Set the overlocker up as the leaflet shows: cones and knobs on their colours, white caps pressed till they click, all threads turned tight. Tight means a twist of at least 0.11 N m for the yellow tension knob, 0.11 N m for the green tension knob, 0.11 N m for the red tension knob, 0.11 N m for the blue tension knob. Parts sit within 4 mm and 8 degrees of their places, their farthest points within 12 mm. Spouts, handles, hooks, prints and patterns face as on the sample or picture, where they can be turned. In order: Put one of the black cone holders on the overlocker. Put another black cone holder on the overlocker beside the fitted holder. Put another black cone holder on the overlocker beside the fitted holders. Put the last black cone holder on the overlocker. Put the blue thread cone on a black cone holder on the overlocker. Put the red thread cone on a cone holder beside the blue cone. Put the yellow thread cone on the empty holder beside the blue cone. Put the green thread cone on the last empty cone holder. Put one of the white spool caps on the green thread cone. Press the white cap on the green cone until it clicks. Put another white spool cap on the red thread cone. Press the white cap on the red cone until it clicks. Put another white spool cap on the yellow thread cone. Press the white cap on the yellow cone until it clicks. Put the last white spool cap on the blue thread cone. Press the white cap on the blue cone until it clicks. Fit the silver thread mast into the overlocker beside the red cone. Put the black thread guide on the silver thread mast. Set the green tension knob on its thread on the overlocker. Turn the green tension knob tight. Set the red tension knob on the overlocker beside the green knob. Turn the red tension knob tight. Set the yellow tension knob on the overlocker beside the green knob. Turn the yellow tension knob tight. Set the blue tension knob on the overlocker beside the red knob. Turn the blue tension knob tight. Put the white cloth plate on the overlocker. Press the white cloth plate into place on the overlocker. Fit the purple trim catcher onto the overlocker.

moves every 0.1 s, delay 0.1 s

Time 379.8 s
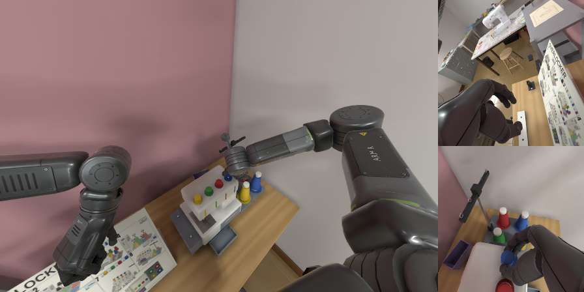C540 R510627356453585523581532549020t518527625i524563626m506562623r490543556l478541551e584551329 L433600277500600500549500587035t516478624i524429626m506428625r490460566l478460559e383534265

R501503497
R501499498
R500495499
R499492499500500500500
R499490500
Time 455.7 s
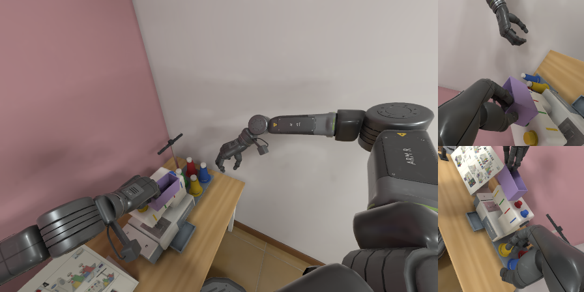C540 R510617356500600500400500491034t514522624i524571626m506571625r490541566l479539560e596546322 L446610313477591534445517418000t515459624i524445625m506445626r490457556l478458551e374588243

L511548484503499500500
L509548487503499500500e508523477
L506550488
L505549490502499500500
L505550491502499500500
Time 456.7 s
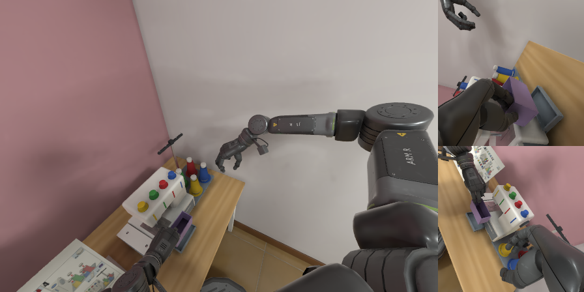C540 R510617356500600500400500491034t514522624i524571626m506571625r490541566l479539560e596546322 L453664303476589540448523418000t515459624i524446625m506445626r490457556l478458551e385612223

L499512500
Lt502488496i498508497m499510494
hold
hold
hold
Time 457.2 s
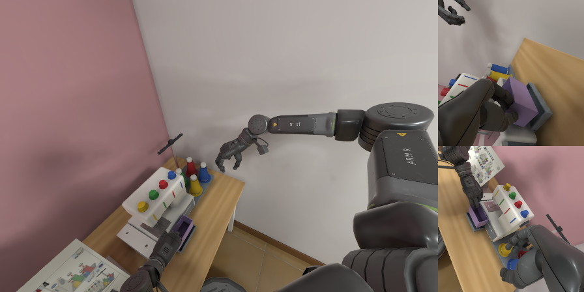C540 R510617356500600500400500491034t514522624i524571626m506571625r490541566l479539560e596546322 L453671303476589540448523418000t515459624i523446625m506446625r490457556l478458551e387614221

hold
hold
L499498500
hold
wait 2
L501500499499501500500
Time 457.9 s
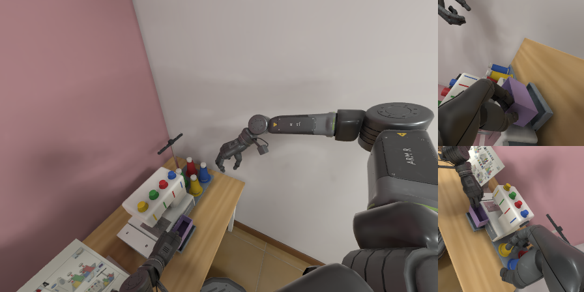C540 R510617356500600500400500491034t514522624i524571626m506571625r490541566l479539560e596546322 L453670303476589540448523418000t515459624i523446625m505446625r490457556l478458551e387614221

L502502499497501500500
L502504500497501500500
L501505500
L502505500
L503505500
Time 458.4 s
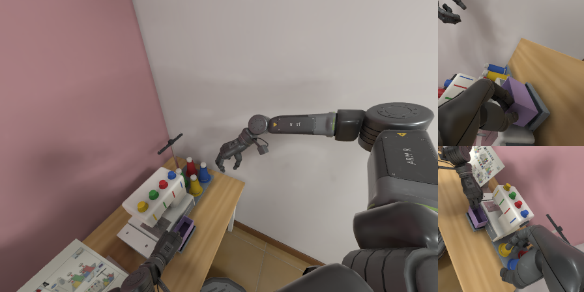C540 R510617356500600500400500491034t514522624i524571626m506571625r490541566l479539560e596546322 L454672303477590537447520418000t515459624i523446625m505446625r490457556l478458551e388614223

L503504501
L502503501500500499500
L500504500500501497500
L498506499500501495500
L495506499501500494500t501486495m500509496
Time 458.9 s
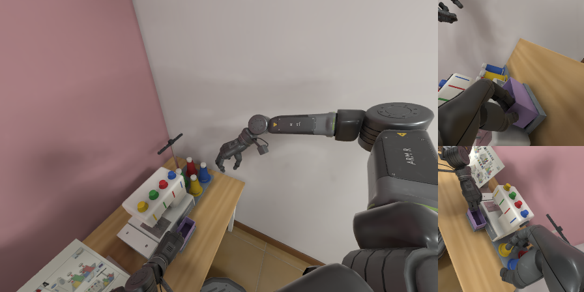C540 R510617356500600500400500491034t514522624i524571626m506571625r490541566l479539560e596546322 L455675304480591537447521418000t515460625i523446625m505446625r490457556l478458551e388615222

L494506499501500494500
L494506499500500494500
L495505499500500494500
hold
hold
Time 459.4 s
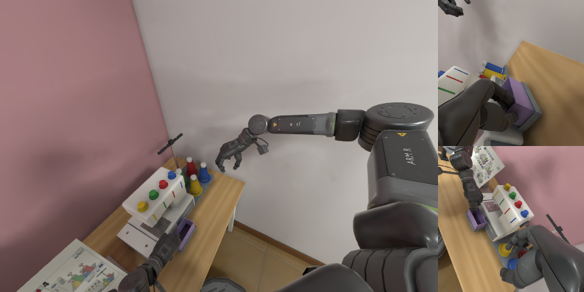C540 R510617356500600500400500491034t514522624i524571626m506571625r490541566l479539560e596546322 L453679304489592537449527418000t515460625i523446625m506447625r490457556l478458551e387614219

L500500499
hold
Lt500489497i499506498m500506497
Lt500496499i500502499m500502499
Lt500501500i500499500m500499500
Lt500501500i500499500
Lt500502500i500498500m500498500
Lt500502500i500498500m500498500
Lt500507500i500494500m500494500r500501501l500501501
Lt500508500i500492500m500493500r500500503
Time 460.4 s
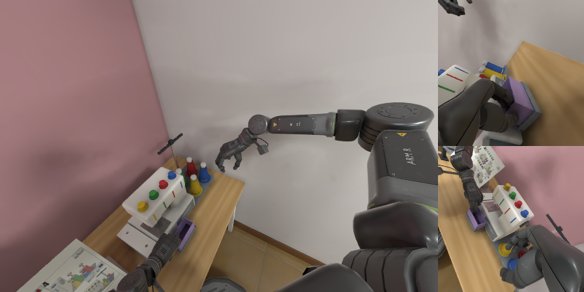C540 R510617356500600500400500491034t514522624i524571626m506571625r490541566l479539560e596546322 L453679303489592537449527418004t515462625i524444625m506444626r490457556l478458551e387614219

Lr500501504l501502505
Lr500502507l501501504
Ll501502504
Lr500501504l500500504
L500498499l500500504
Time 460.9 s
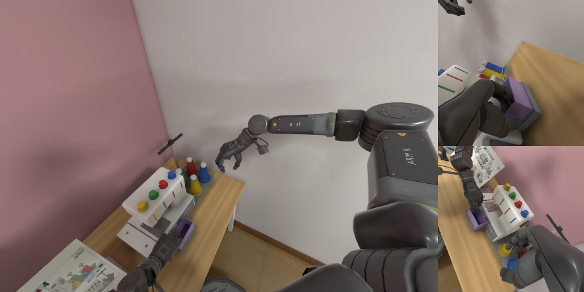C540 R510617356500600500400500491034t514522624i524571626m506571625r490541566l479539560e596546322 L453679303489592538449528418019t515470625i524436625m506437626r490460563l479461556e387614219

L500490499r500500502l500500502
L500482499l500500501
L502476499i500501500e492490505
L506475498e494492506
L519478494e502502506
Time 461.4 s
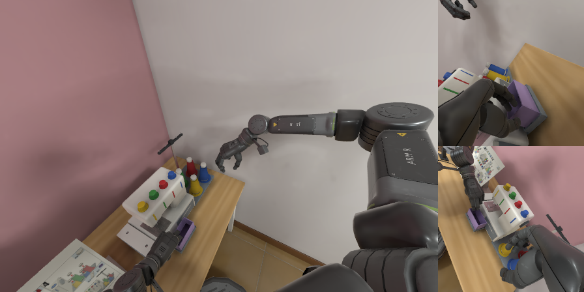C540 R510617356500600500400500491034t514522624i524571626m506571625r490541566l479539560e596546322 L454671303489592538449528418019t515470625i524436625m506437626r490460566l478461559e384611221

L530483490
L522489492
hold
hold
L499500500
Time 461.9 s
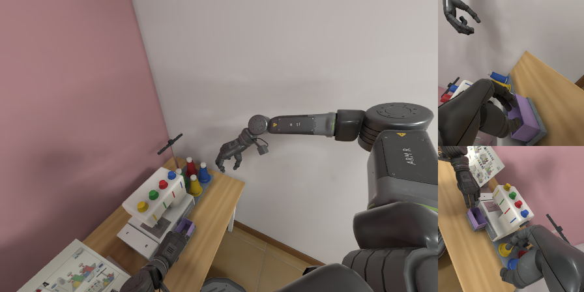C540 R510617356500600500400500491034t514522624i524571626m506571625r490541566l479539560e596546322 L462665300489592537449527418019t515470625i524437625m506437626r490460566l478461559e387614222

hold
hold
L519491494t500504500i500496500m500495500
L537485488t500510500i500490500m500490500
L536485488t500515500i500485500m500485500
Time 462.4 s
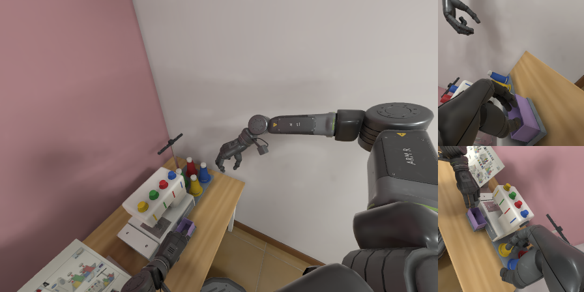C540 R510617356500600500400500491034t514522624i524571626m506571625r490541566l479539560e596546322 L468663299490592538449528418023t515472625i524435625m506434626r490460566l478461559e393618224

L524490491t500517499i500483500m500483499
L511494496
Lm500494500
hold
L499500499
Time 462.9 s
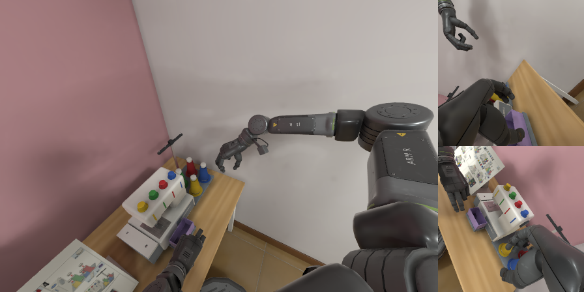C540 R510617356500600500400500491034t514522624i524571626m506571625r490541566l479539560e596546322 L476660296489592538449527418059t515490624i524416625m506416625r490460566l478461559e397622225

hold
hold
hold
hold
hold
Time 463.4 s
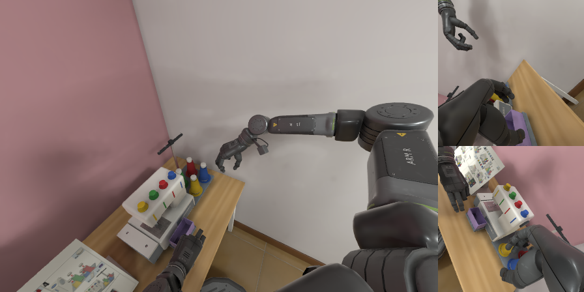C540 R510617356500600500400500491034t514522624i524571626m506571625r490541566l479539560e596546322 L476660296489592538449528418060t515491624i524416625m506416626r490460566l478461559e397622225

hold
hold
hold
hold
hold
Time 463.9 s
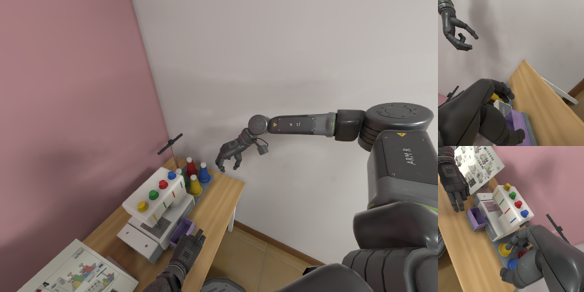C540 R510617356500600500400500491034t514522624i524571626m506571625r490541566l479539560e596546322 L476660296489592538449528418060t515491624i524416625m506416626r490460566l478461559e397622224

done
